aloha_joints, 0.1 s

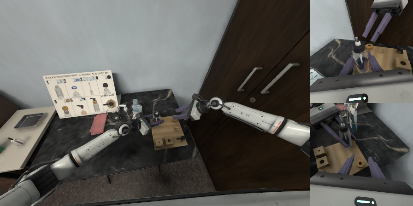R joints 48 52 -70 88 -87 39 -41, 540 -172 796, 33 59 -74, 87 -49 0, 56. L joints 28 23 -59 82 -112 20 -35, 527 -59 775, 47 -77 -44, -85 -52 0, 47. Torso joints 381. Base. Head -4 48. Camera 149 -5 1348, 67 -4 -74, -7 -100 0
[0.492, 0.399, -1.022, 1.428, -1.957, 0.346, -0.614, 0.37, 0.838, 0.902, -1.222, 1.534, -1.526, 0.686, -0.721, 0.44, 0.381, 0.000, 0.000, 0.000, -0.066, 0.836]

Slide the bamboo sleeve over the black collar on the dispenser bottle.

[0.492, 0.399, -1.022, 1.428, -1.957, 0.346, -0.614, 0.32, 0.798, 0.871, -1.223, 1.476, -1.510, 0.657, -0.783, 0.44, 0.381, 0.000, 0.000, 0.000, -0.066, 0.834]
